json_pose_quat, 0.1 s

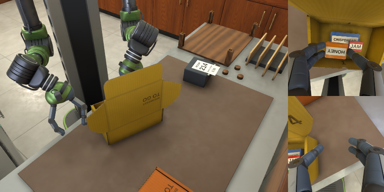R 531 -229 132, 60 2 -80, -2 -100 -4, 59, tips 0 -39 145, 12 37 147, -12 37 147. L 507 24 132, 20 0 -98, -1 -100 0, 47, tips 0 33 145, 12 -32 146, -12 -32 147. Base. Camera 1080 -267 733, -63 36 -68, 50 87 0
{"right": {"position": [0.531, -0.229, 0.132], "rotation": [0.014, -0.949, 0.015, -0.315], "gripper": 0.059, "thumb": [0.000, -0.039, 0.145], "index": [0.012, 0.037, 0.147], "middle": [-0.012, 0.037, 0.147]}, "left": {"position": [0.507, 0.024, 0.132], "rotation": [0.001, -0.995, 0.003, -0.103], "gripper": 0.047, "thumb": [0.000, 0.033, 0.145], "index": [0.012, -0.032, 0.146], "middle": [-0.012, -0.032, 0.147]}, "base": [0.000, 0.000, 0.000]}

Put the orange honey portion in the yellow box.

{"right": {"gripper": 0.060, "index": [0.012, 0.038, 0.147], "middle": [-0.012, 0.038, 0.147]}, "left": {"position": [0.506, 0.024, 0.124], "gripper": 0.033, "thumb": [0.000, 0.024, 0.144], "index": [0.012, -0.025, 0.145], "middle": [-0.012, -0.023, 0.145]}}
